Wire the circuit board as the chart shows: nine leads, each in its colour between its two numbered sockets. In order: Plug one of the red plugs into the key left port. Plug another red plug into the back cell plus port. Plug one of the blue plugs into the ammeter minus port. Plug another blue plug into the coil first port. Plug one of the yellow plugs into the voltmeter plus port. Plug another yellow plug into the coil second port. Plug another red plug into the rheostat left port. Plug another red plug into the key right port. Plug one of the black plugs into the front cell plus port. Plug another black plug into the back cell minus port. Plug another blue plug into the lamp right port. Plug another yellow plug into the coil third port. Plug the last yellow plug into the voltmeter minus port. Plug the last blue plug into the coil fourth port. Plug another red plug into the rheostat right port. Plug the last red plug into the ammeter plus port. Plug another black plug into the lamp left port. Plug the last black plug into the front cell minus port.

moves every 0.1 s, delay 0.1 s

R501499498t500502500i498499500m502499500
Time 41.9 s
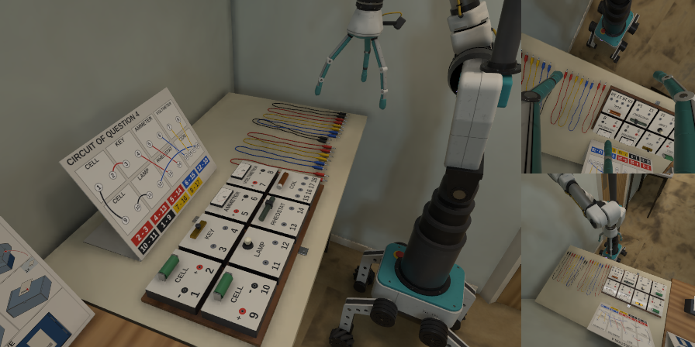C536 R561597474500600500454500411175t500404700i583548700m417548700e620509540

Rt500507500i493496501m507496501
Rt500525505i477487506m523487506
Rt500529506i475486506m525486506
Rt500529504i475485504m525485504
R500500499t500526501i476486502m525485502
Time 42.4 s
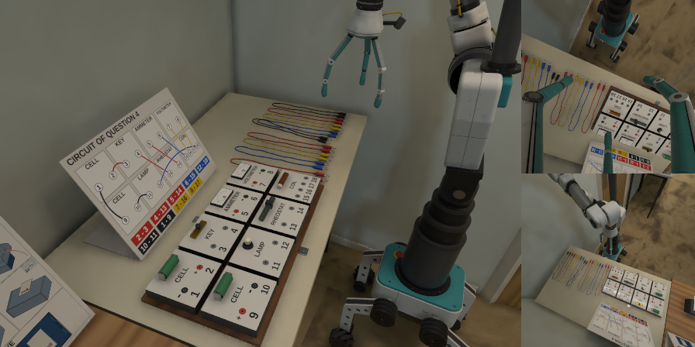C536 R561597474500600500454500411123t500432705i559534705m441534705e620509540

Rt500521499i480488500m525485500
Rt500517498i484491498m525486498
Rt500513497i490494497m525486496
Rt500511496i492495496m524486494
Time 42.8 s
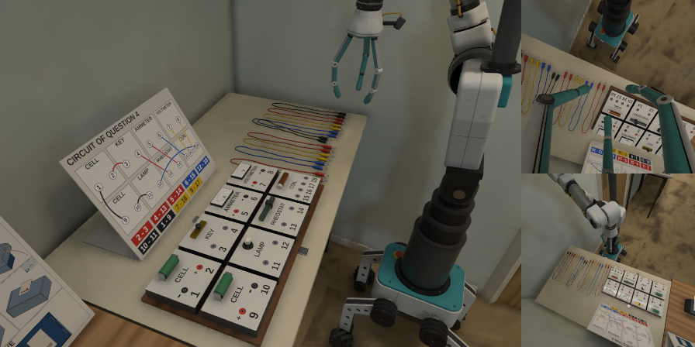C536 R561597474500600500454500411061t500460704i534520705m473515705e620509540

Rt500509496i492496496m524486492
Ri493496496m522487491
Rm517491491
Ri498499499m511494492
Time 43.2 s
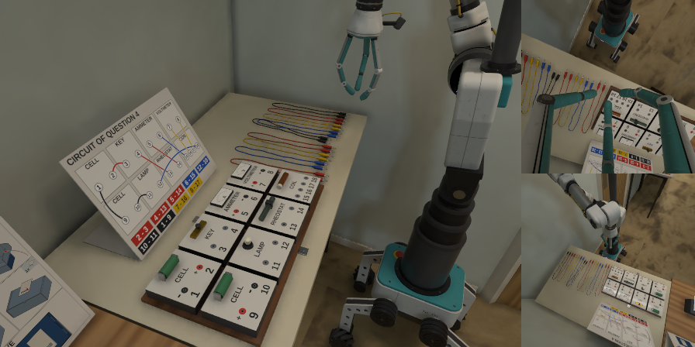C536 R561597474500600500454500411028t500471699i524514700m503498695e620509540

Rm507496493
Rm506496493
Rm505497492
R501498497m505497492
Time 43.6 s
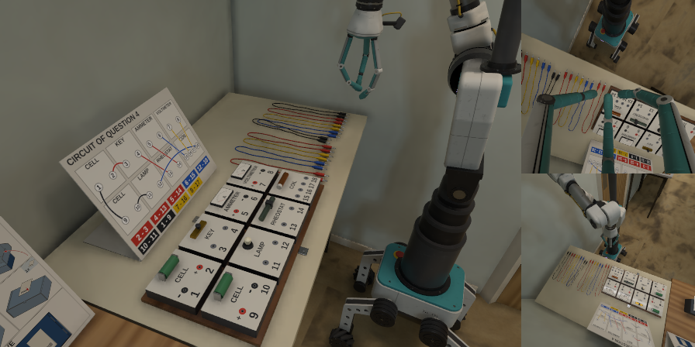C536 R561597474500600500454500411035t500471699i523513699m514492685e620509540

hold
hold
hold
hold
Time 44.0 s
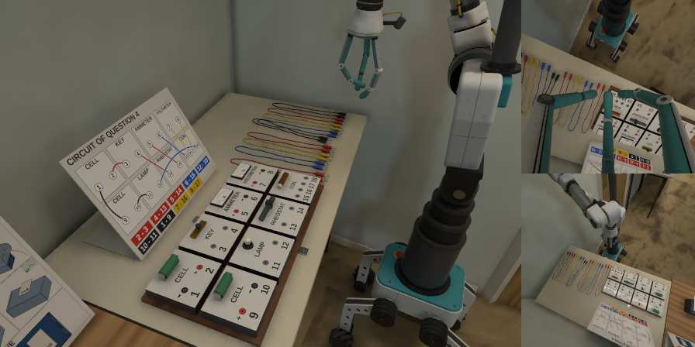C536 R561597474500600500454500411038t500471699i523513699m518490679e620509540

hold
R501496498
R501492498e500495501
R502486498e500489501
R502480498e501483501
R502475498501500501500e501479500
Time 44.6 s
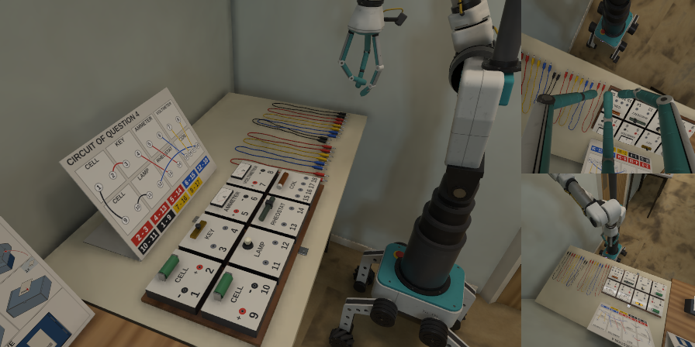C536 R561593474500600500454500411038t500471699i523513699m518490679e620506540

R501470498e502476499
R500465498e503474499
R500465498e503474499
R500467498e502475499
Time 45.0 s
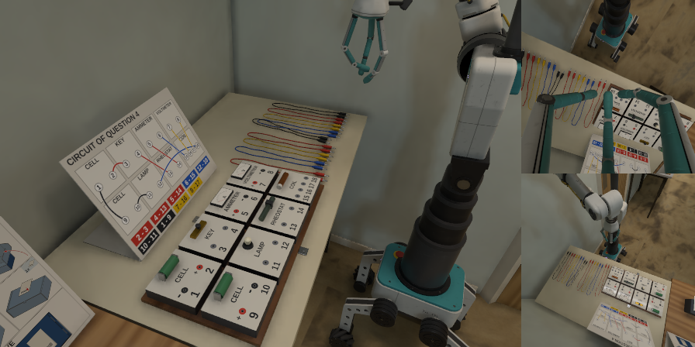C536 R561583473499600500454500411038t500471699i523513699m518490679e621498539

R500471499e502475500
R500471499e501475500
R500471499e501474500
R500470498500500500500e501474500
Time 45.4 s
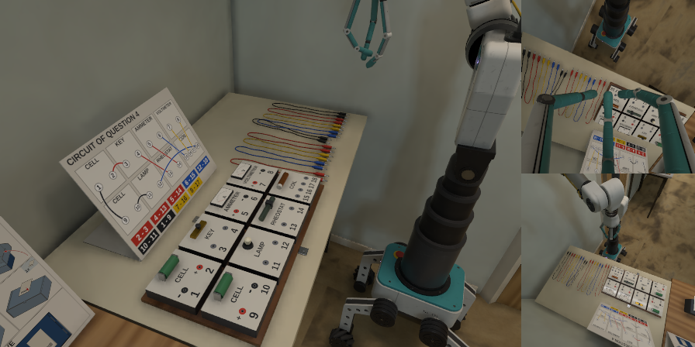C536 R561574474499600500454500411038t500471699i523513699m518490679e622489539

R500471498e501474500
R500473498e500474500
R500472499e500474501
R500471499e500474501
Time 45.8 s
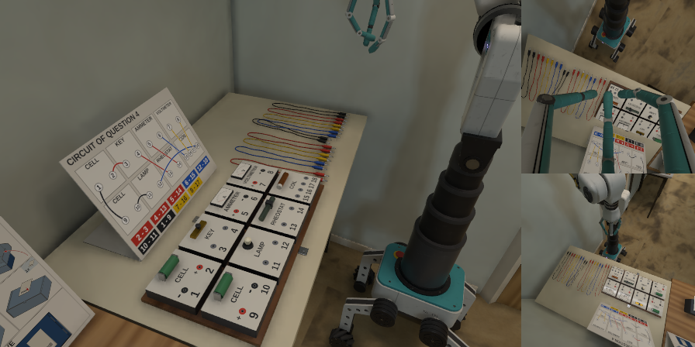C536 R561565474499600500454500411038t500471699i523513699m518490679e622481538

R500471499e500474501
R500472499e500474501
R500472498e499474501
R501471498e499474501
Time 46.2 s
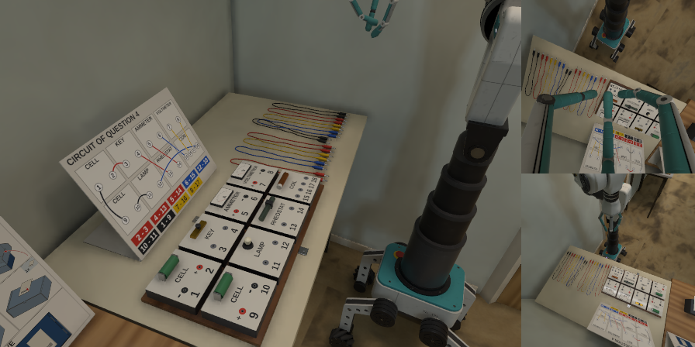C536 R561556474499600500454500411038t500471699i523513699m518490679e622473538

R501472498e498474502
R501471499e499474502
R500471499e498474502
R500470499e498474502
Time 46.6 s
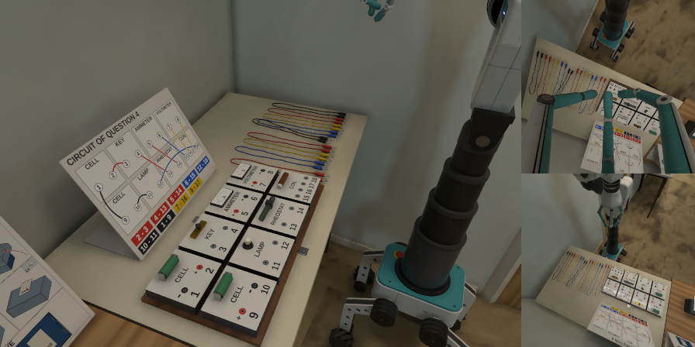C536 R561547474499600500454500411038t500471699i523513699m518490679e622464539

R500471498500500499500e498474502
R500472498e498474502
R500472498e498474502
R500472498500500500500e498474503
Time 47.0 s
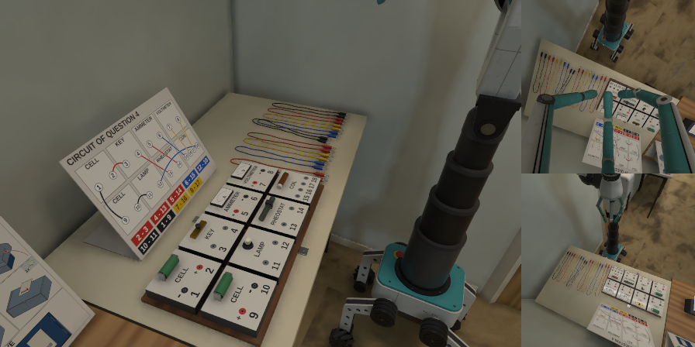C536 R561538474500600500454500411038t500471699i523513699m518490679e622456539

R501473498e497475504
R501477498e496476505
R501482498e496481504
R500488498e496488504
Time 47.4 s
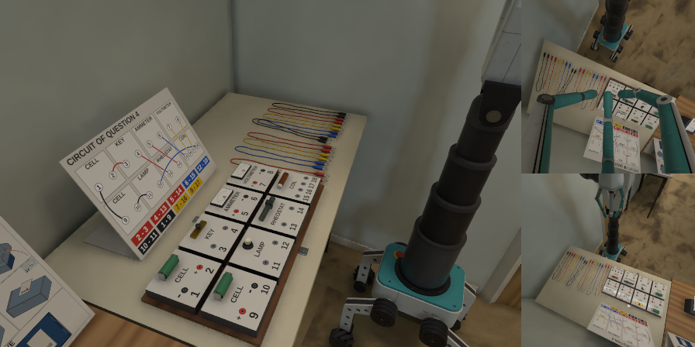C536 R561530474500600500454500411038t500471699i523513699m518490679e621448540

hold
hold
hold
R501499498
hold
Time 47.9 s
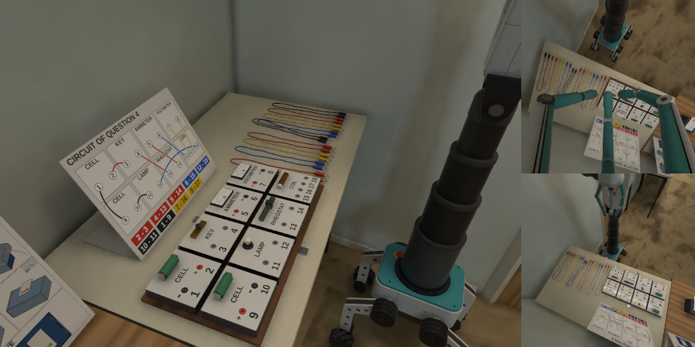C536 R561529474500600500454500411038t500471699i523513699m518490679e620446540

hold
B501503503
B502512514
B504526531
B505541548
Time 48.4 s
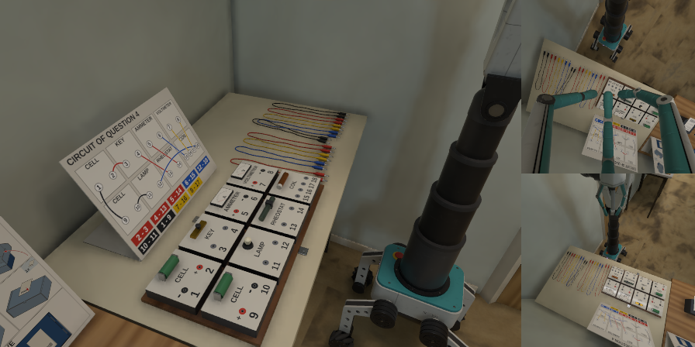C536 R559529469499600499457499410038t500471699i523513699m518490679e614446535

B507553561
B507560568
B508560570
B507556567
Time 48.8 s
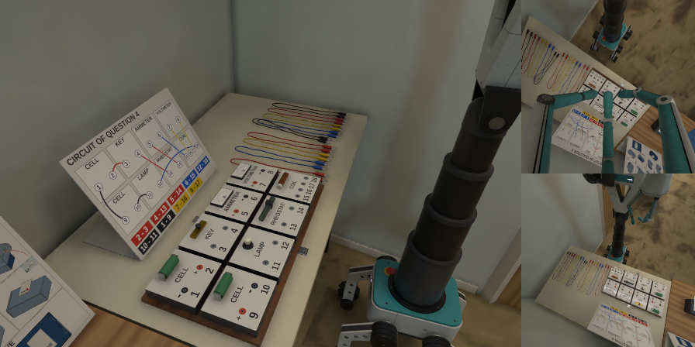C536 R546530428500600500475501403038t500471699i523513699m518490679e588447504

B507548559
B505536546
B503522529
hold
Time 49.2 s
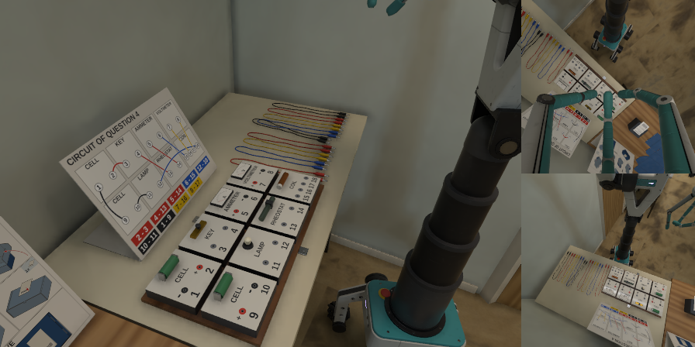C536 R543530399500600501488501401038t500471699i523513699m518490679e576446486

hold
hold
hold
hold
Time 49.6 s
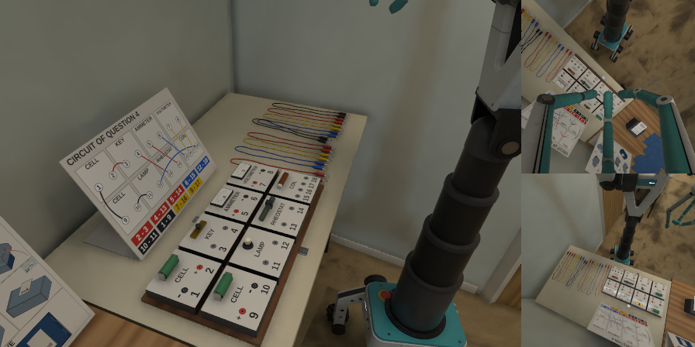C536 R544529404500600499488499401038t500471699i523513699m518490679e576446488

hold
hold
hold
hold
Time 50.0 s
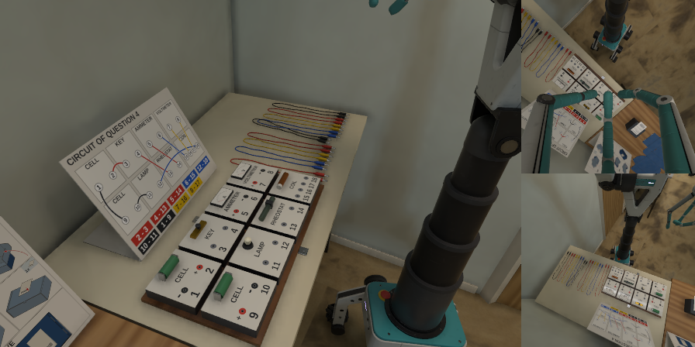C536 R544529401500600500488500401038t500471699i523513699m518490679e575446485

hold
R501499500t500504500 B500500500
Rt500514500
Rt500514500
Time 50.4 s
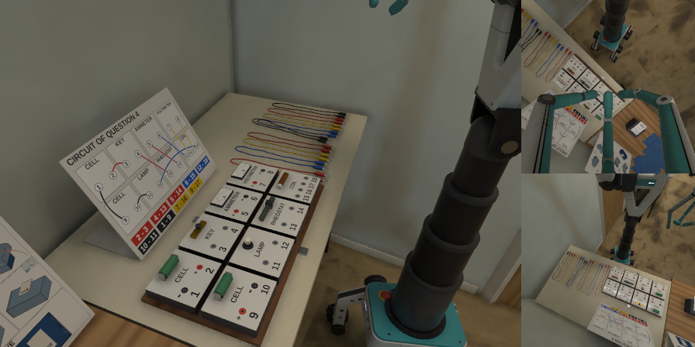C536 R543529402500600500488500401034t500477699i523513699m518490679e575446485

Rt500515499
Rt500515498
hold
hold
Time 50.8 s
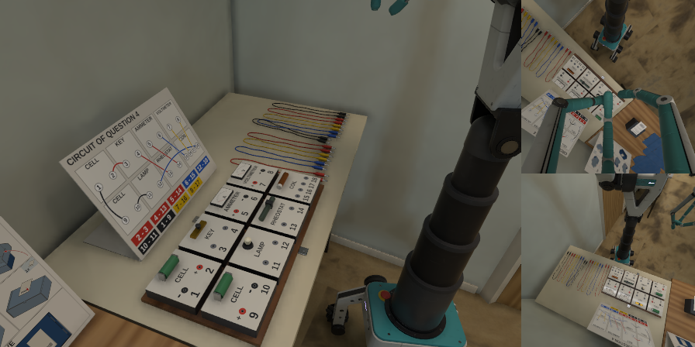C536 R543529402500600500488500401021t500497698i523513699m518490679e575446485

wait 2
R502499498
R503500496499500499500
R505501493497500498500
R507502489495500497500e497503504
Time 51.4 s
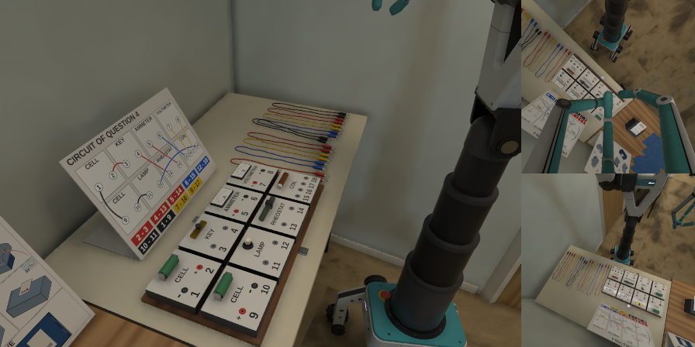C536 R544529401501600499488499401020t500498697i523513699m518490679e575447485

R509502484492501496500e497503506
R511502479489501494500e497503508
R514502474485502492500e494505510
R515501469482503491500e493507513
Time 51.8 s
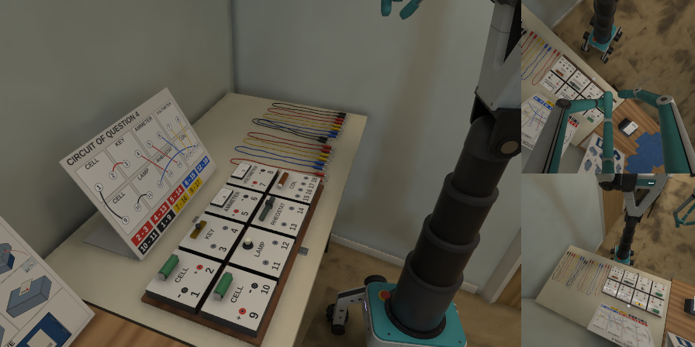C536 R547530395506599488487489401020t500498697i523513699m518490679e574448486

R515499465480505489500e491509515
R515495462477507488500e490511517
R513491459475509487500e489512518
R509486457473512486500e489513520
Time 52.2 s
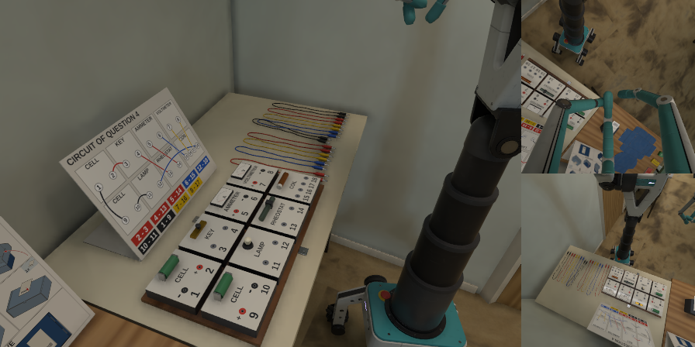C536 R552529382517592465478469407020t500498697i523513699m518490679e571450491

R503482457472515485500e488515522
R495479459472519485500e488516523
R485477462472523484500e488518525
R474477468473527483500e488520526
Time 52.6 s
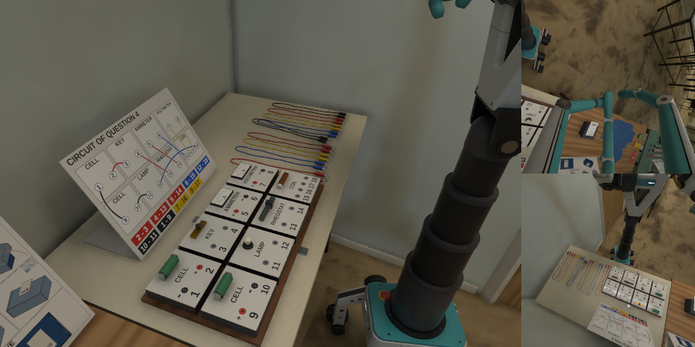C536 R552522367521574436456449426020t500498697i523513699m518490679e568454497

R461480475474531482500e487522527
R448487485477535481500e487523528
R437497497481539481500e488524529
R433511506486542481500e488525527
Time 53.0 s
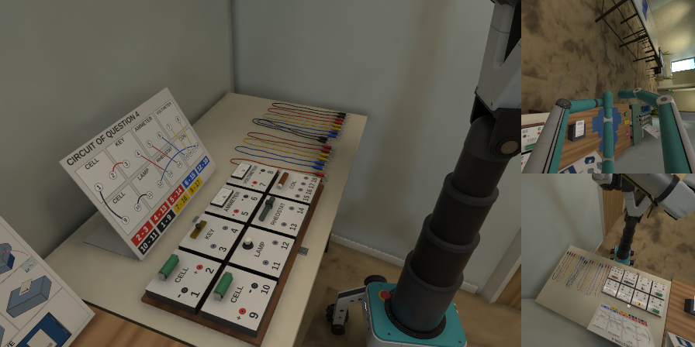C536 R536515359506551414425446462020t500498697i523513699m518490679e565460504

R442524507491540483500e487523517
R460535498498534489500e485517501
R475538492507527498500e487509487
R479533494515521508500e491501479
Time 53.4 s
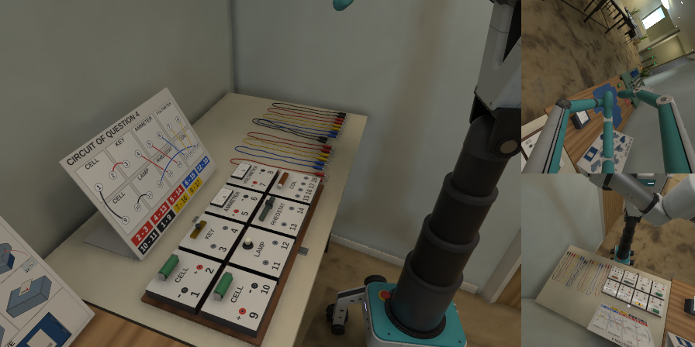C536 R518524361479547414410457498020t500498697i523513699m518490679e561466506

R479527504523516515500e498494479
R482527518531512518500e502490480
R491531531537507516500e504488480
R504536541543501512500e506486480
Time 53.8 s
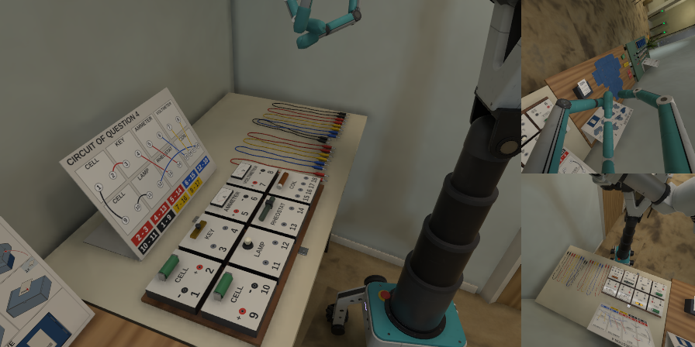C536 R510534366459563434417444498020t500498697i523513699m518490679e560464499

R520540550548495507500e507485479
R529541557550490502500e505488480
R517537562547488497500e496502489
R483532564536491492500e481524504
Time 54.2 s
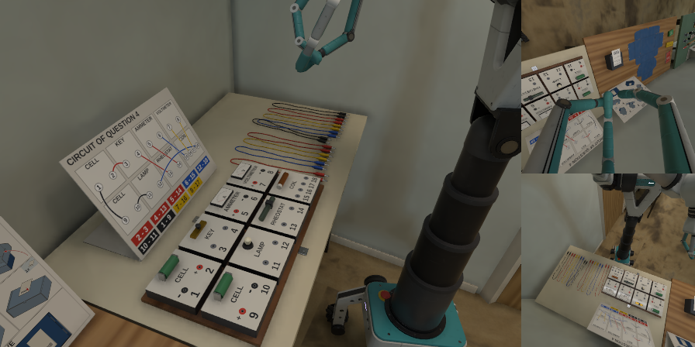C536 R516549386458586470422449464020t500498697i523513699m518490679e561461494

R448533566525495487500e469546518
R427539571516499484500e464560527
R427551578513500482500e467567530
R437560584512500482500e472569530
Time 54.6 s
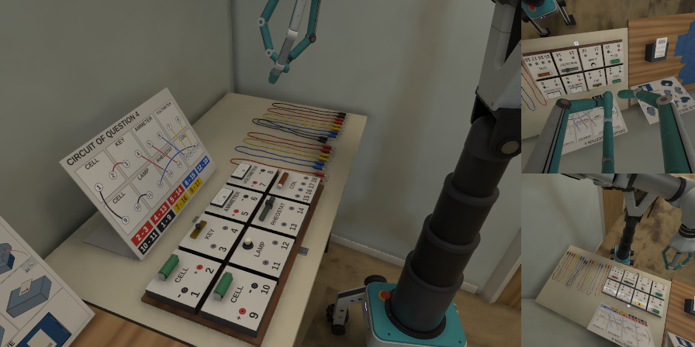C536 R498561410474596489417472451020t500498697i523513699m518490679e551477502

R452568588511500480500e478569529
R465574590510499479500e483567527
R478578591509499477500e488566525
R491579590507498477500e493563525
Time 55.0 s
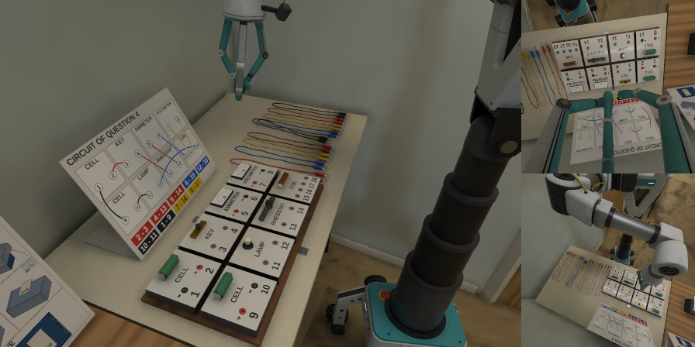C536 R486584439497600499414497449020t500498697i523513699m518490679e545498511

R502577587506497477500e497560523
R512573582504497477500e500557521
R520569577503497477500
R526563571502498478500
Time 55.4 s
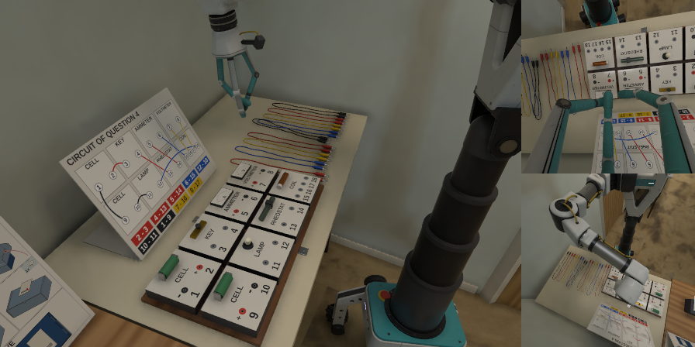C536 R490608467523597504418522446020t500498697i523513699m518490679e545517518

R530557565501498480500
R532550558500498482500
R532543551500498483500
R530537544499498485500
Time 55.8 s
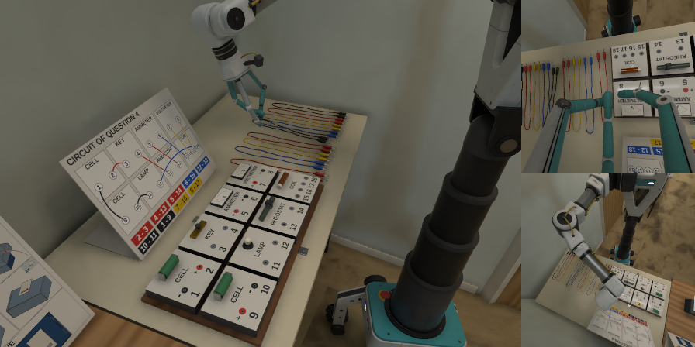C536 R501625487544590505426538444020t500498697i523513699m518490679e547529523

R527530537499499487500
R524524530499499490500
R520517523499499492500
R515511516
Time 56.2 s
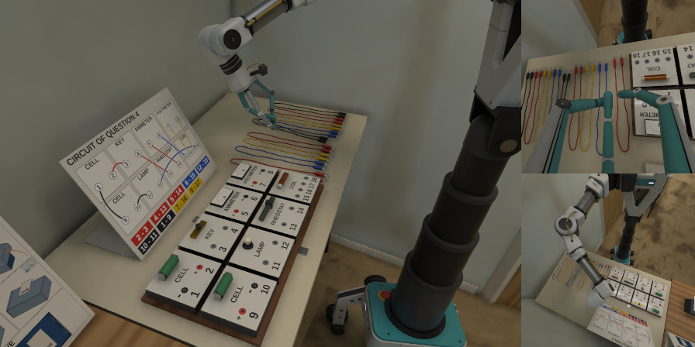C536 R509634498555584504432547443020t500498697i523513699m518490679e549536525

R509506508500500497500
hold
hold
hold
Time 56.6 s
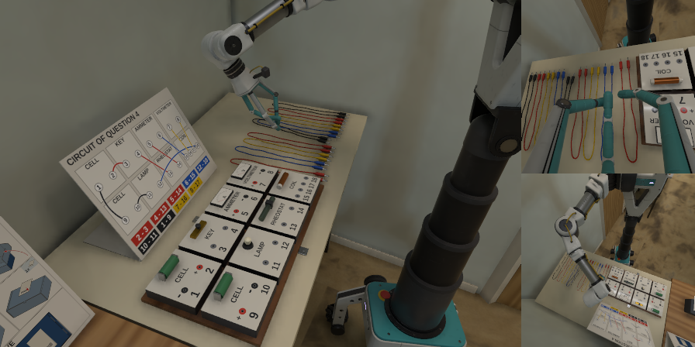C536 R512636500557582503434548443020t500498697i523513699m518490679e550538526

R501498499
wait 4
R501498499
hold
hold
R509494496500501500500
R518491494499503499500
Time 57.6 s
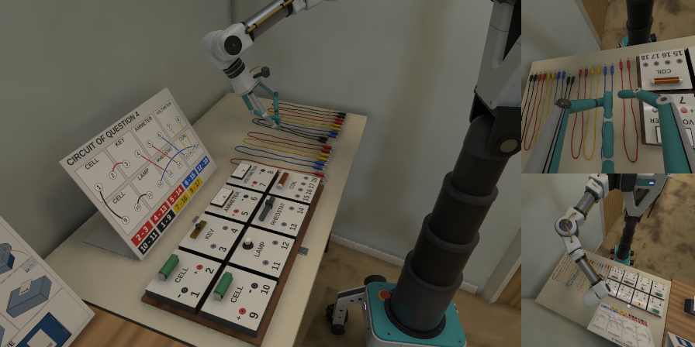C536 R512636500557582504434549443020t500498697i523513699m518490679e550538526

R531491491498509499500
R540495490496515498500
R542503490495521498500
R540511491494524497500
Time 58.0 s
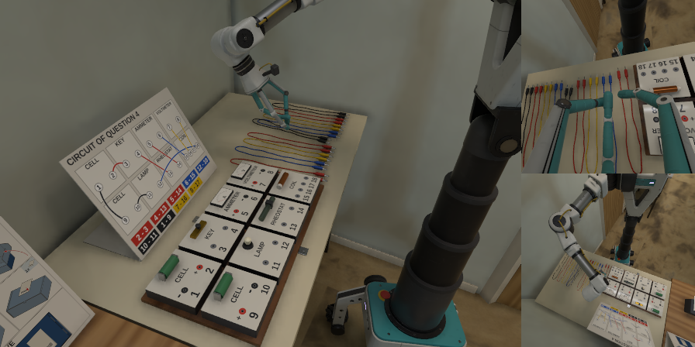C536 R522634497558581494427548450020t500498697i523513699m518490679e557536537

R533520493494525497500
R527528494494525497500
R521534496494525497500
R516537498493525497500
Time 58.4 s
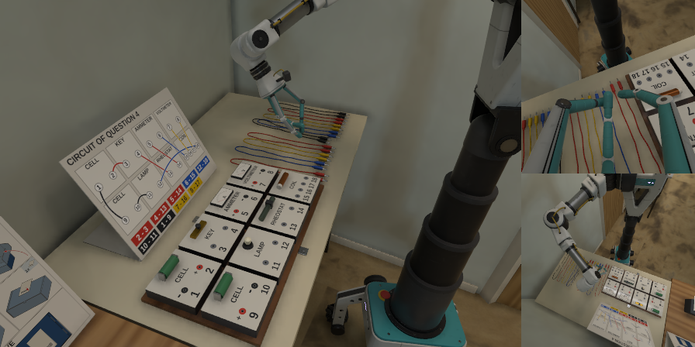C536 R532642493556578473418548469020t500498697i523513699m518490679e566541545

R513541499494525497500e520523512
R513544500494524498500e519524510
R513547499495520498500e515525505
R513547498496515499500e511527500
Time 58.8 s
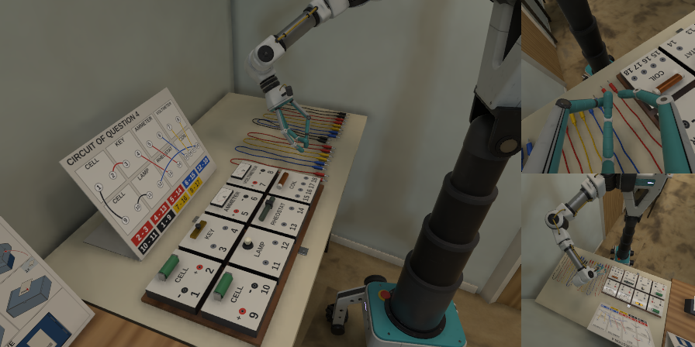C536 R535655492549574454414549488020t500498697i523513699m518490679e572549549

R512541497498509500500e505524496
R510533496
R508520496
R505510498
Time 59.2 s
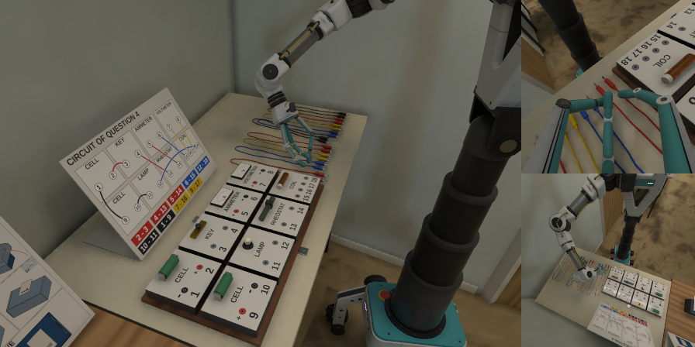C536 R538667491545573449413549493020t500498697i523513699m518490679e573555547

hold
hold
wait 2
R505502492
R509505485
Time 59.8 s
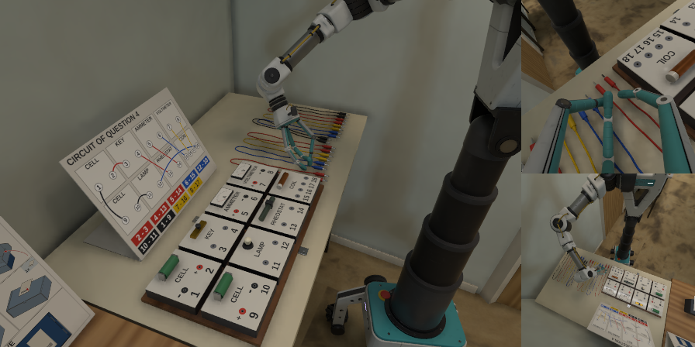C536 R538668491545573449413549493020t500498697i523513699m518490679e574555547

R513510479
R514512478
R513512482
R511511488
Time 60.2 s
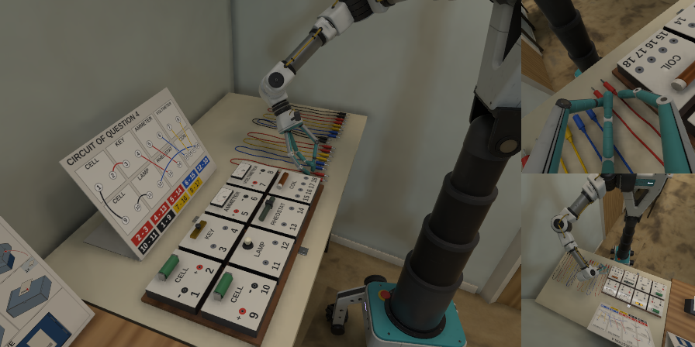C536 R542672485545573449413549493020t500498697i523513699m518490679e574558547

hold
R504503497
hold
hold
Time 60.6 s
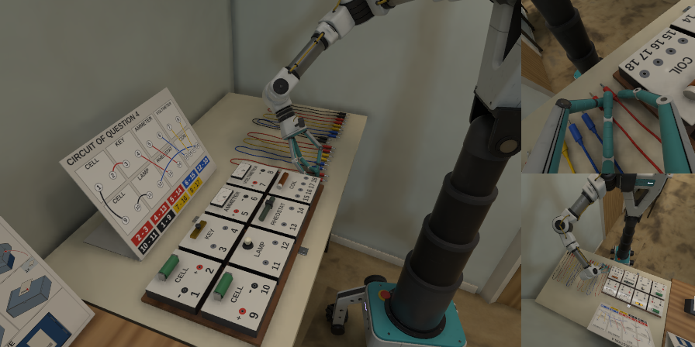C536 R544674483545573449413549493020t500498697i523513699m518490679e574559546

hold
Rt500500501
hold
R501500499t500501501
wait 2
Rt500501499
Rt500501498
hold
Rt500502498
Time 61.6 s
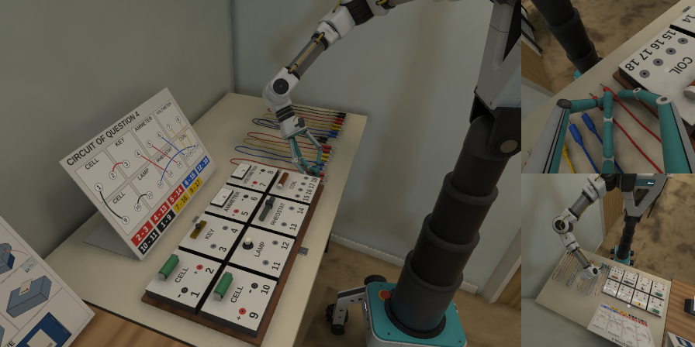C536 R544674483545573449413549493020t500498697i523513699m518490679e574559546

Rt500501500i488493498
Rt500501501i485491495
Rt500501502i485491495
Ri485491495
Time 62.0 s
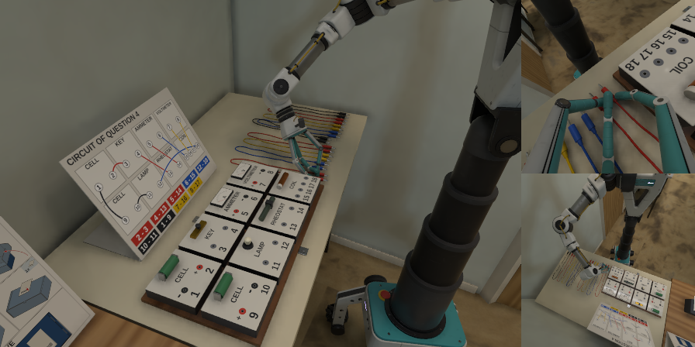C536 R544674483545573449413549493014t500498698i516509698m518490679e574559546

Rt500503500i485491494
Rt500506498
Rt500509496
Rt500511495
